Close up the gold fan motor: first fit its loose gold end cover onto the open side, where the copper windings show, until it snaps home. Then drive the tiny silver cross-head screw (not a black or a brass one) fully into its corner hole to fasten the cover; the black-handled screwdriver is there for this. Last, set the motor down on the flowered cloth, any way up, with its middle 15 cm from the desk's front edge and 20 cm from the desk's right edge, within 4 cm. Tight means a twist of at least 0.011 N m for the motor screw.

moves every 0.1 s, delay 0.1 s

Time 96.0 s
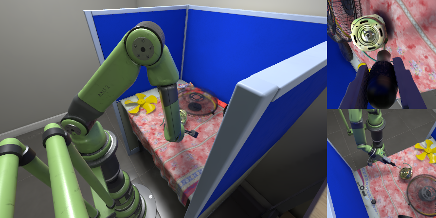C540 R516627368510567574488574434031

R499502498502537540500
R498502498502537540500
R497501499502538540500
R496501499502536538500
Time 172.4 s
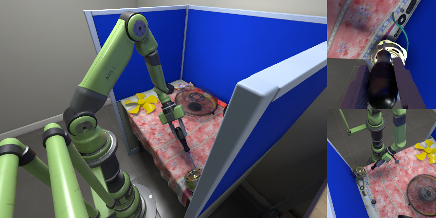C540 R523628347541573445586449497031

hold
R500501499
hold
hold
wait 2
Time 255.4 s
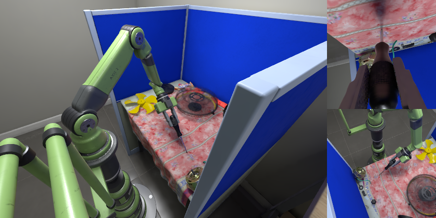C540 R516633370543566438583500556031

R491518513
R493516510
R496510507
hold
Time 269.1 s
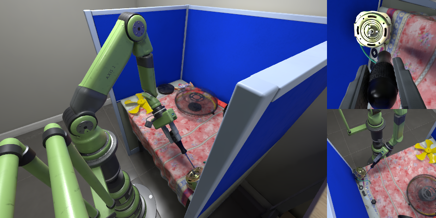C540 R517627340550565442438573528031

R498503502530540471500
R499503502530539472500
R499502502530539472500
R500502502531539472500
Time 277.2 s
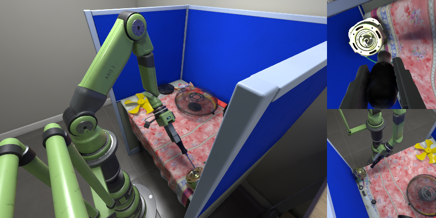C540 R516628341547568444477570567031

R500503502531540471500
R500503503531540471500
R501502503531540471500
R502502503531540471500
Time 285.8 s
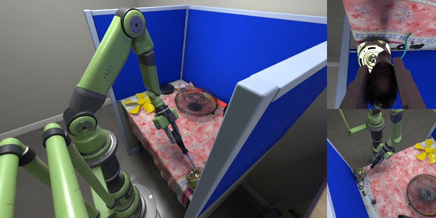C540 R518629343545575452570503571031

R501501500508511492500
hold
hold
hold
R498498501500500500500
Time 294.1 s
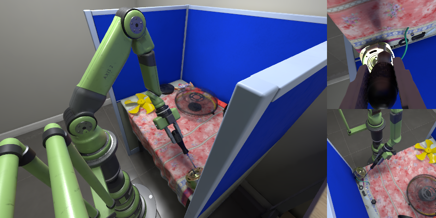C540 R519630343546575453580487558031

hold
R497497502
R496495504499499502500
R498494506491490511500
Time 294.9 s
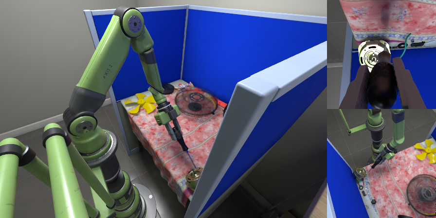C540 R518627346541574447565517574031

R499497498473461531500
R500497498472461532500
R500497498472460532500
R501497498472460532500
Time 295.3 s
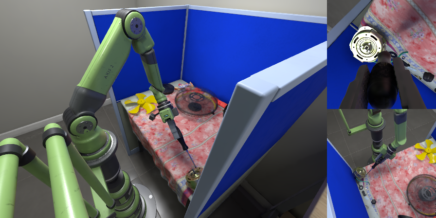C540 R518626345539571441506562578031

R501497498473461531500
R502498499473461531500
R502498499473461532500
R503498499472461532500
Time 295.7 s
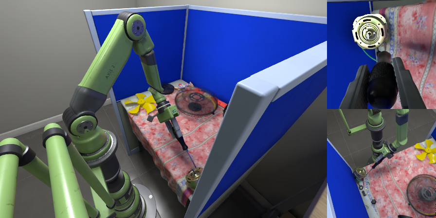C540 R518625344543565438444573538031

R503498500472461532500
R503498501472460532500
R503498502473460532500
R503499502473461531500
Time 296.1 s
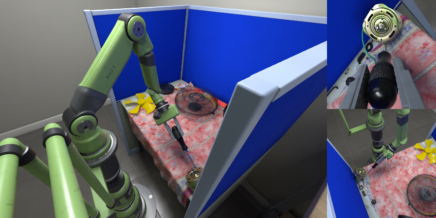C540 R520625344549561438414543474031

R503500502473461531500
R502501502472461532500
R501501503473461531500
R501501503473461531500
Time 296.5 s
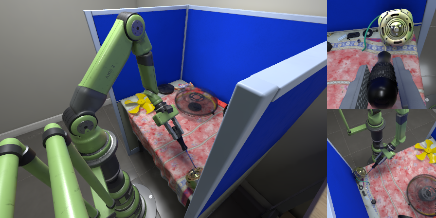C540 R521625345555562443434490425031

R501501503473461532500
R501501503472461532500
R500502503473461531500
R499502502472460531500
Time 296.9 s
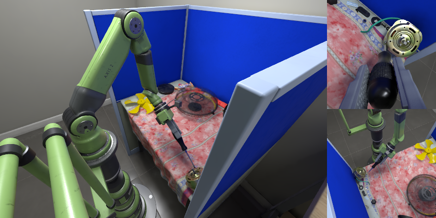C540 R521625346556566449493443418031

R499503501473460532500
R499503500472461532500
R499503500473461532500
R498503500472461532500
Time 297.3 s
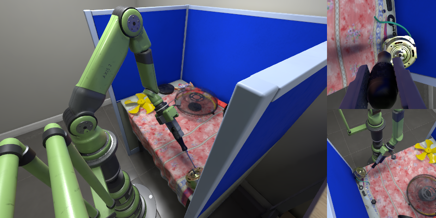C540 R521626347553571454556430457031

R498503499473462531500
R499503499481472522500
R499502499491486511500
hold
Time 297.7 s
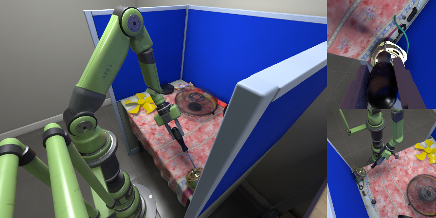C540 R520628346547574453587453514031

hold
R502501498
R503502497
R504503497
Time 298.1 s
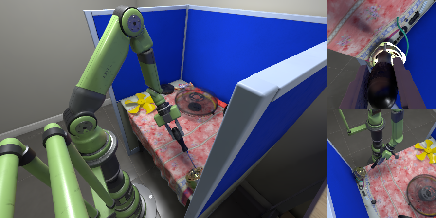C540 R520628346547575453588456517031

R503503498
R502502498502502498500
R502501498504505495500
R502500499511516487500
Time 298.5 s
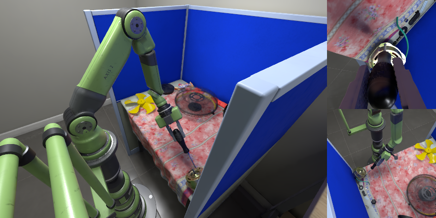C540 R521629345547575453588455516031

R503499499518527479500
R503498499524535472500
R502498498527538469500
R502498497527540468500
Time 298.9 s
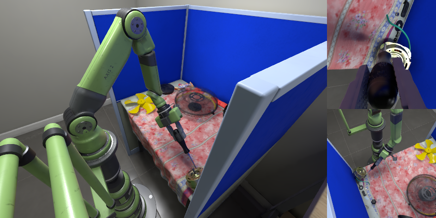C540 R522629345551573454573435479031

R502497497528540468500
R502497497528540468500
R501498496528541468500
R500498497527541468500
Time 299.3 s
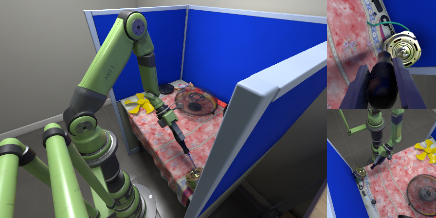C540 R523628344557567452518434427031

R499498496527540468500
R499499496527540468500
R498499496528540468500
R498499497528540468500
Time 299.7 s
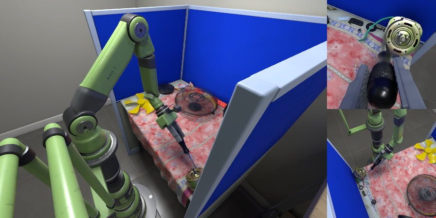C540 R523627343557562446452472417031

R497500497527540468500
R497501498527540469500
R497501498527540468500
R497501498528540468500
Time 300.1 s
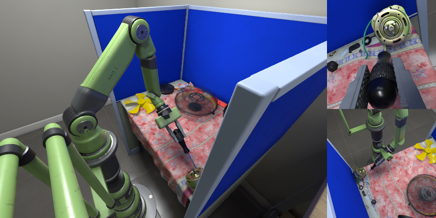C540 R522627342552560439415527454031

R497502498528540468500
R497502499528540468500
R497503500528540468500
R497503501527539468500
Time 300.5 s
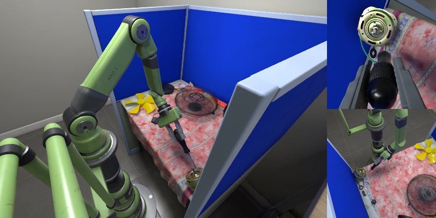C540 R521627342545563437429568518031

R498503501527540468500
R499503502528540468500
R499502502528540468500
R499502502528540468500
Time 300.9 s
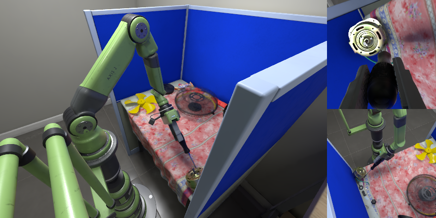C540 R520629342540569439485570570031

R500502503527540468500
R501502503528540468500
R502502503527540468500
R502501503528540468500
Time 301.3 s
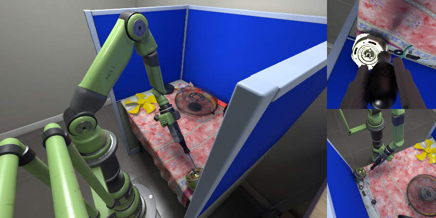C540 R520629343540574446550532580031

R503500502526538470500
R502500501518525480500
hold
hold
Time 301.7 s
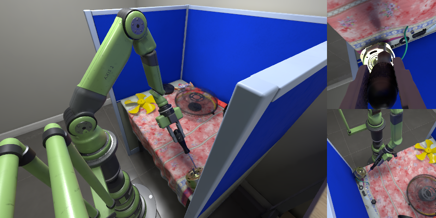C540 R521630344544576451585483550031

hold
R498497502
R496494505498499502500
R498493507491491511500
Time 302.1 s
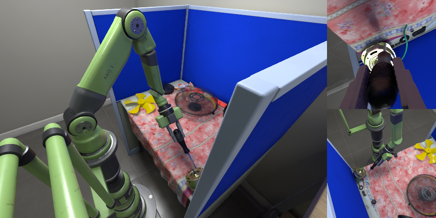C540 R520629345544576451586482548031

R502495507483481521500
R502496506477472529500
R499496503475465532500
R497495500475461534500
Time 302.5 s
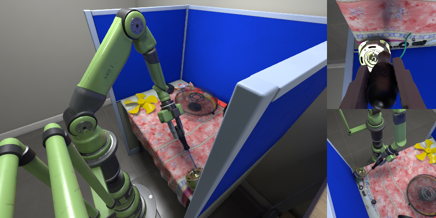C540 R520627347536575444570518569031

R498495499475460534500
R499497499481470525500
R499499500490484513500
hold
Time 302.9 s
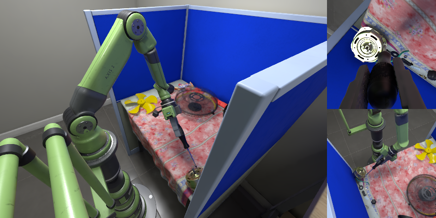C540 R520626347535571439519558579031

R500499500
hold
R500499499497496504500
R501499498488483515500
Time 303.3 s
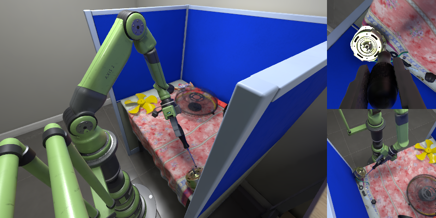C540 R520625347535571439517559579031

R501499498480469526500
R502498498476462532500
R502498498476462533500
R502498498475461533500
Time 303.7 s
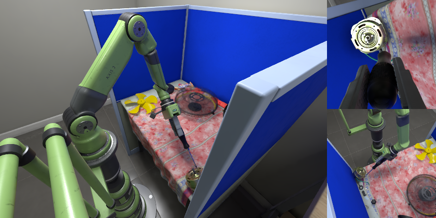C540 R520625346536567435465574557031

R502498499475461533500
R503498499475461532500
R504498500475462533500
R503499500475461533500
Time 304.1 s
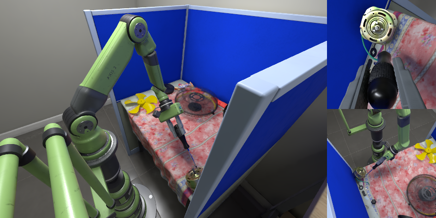C540 R521624345543562434419558502031

R503499501475461534500
R503500501475461533500
R504500502475461533500
R503501502475461533500
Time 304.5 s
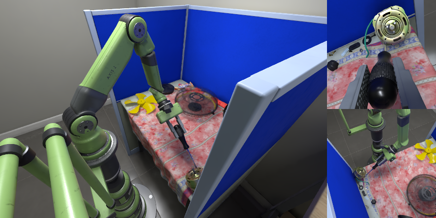C540 R522624346549560438418510444031

R502501502475461533500
R502501502475462533500
R501502502475462533500
R501503503475461533500
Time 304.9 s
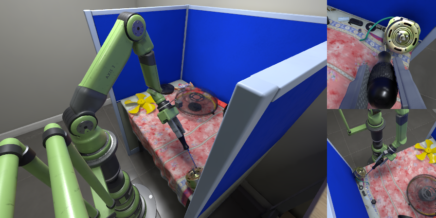C540 R523625347553563444463457417031

R500503503475461533500
R499502502475461533500
R499503501475461534500
R499503501475461534500
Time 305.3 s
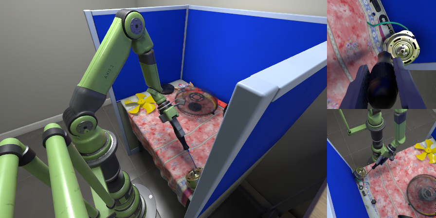C540 R523626348552569449531429436031

R499503501475461533500
R498503500475461533500
R498503499478465530500
R499502498487479518500
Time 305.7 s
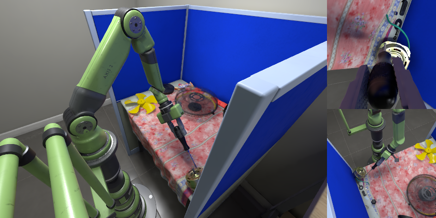C540 R523627348546574451581443490031

R501501498495492507500
R501501499
hold
hold
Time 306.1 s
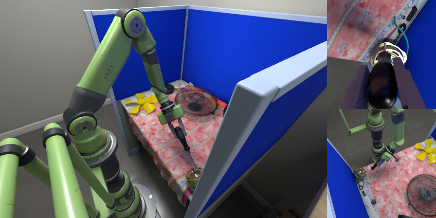C540 R523628347544575450587452504031

hold
R500501498
R501503497
R501504497
R502503498
R502502498501501498500
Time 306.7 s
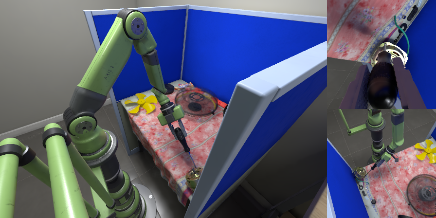C540 R523629346544575450587452504031

R502501498503505495500
R502500499510516486500
R502499499517527477500
R502498498522535470500
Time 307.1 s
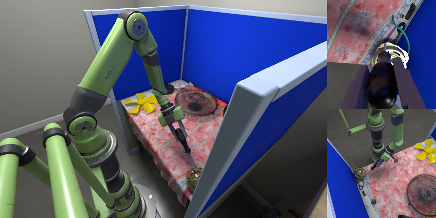C540 R524629346546574451583445494031

R502498498524538468500
R502498497525540467500
R501498496525541466500
R501498496526541466500
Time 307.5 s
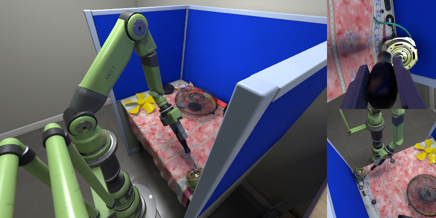C540 R525628346552570450540429442031

R500498495525540466500
R500498495525540466500
R499498495525541466500
R499499496525541467500
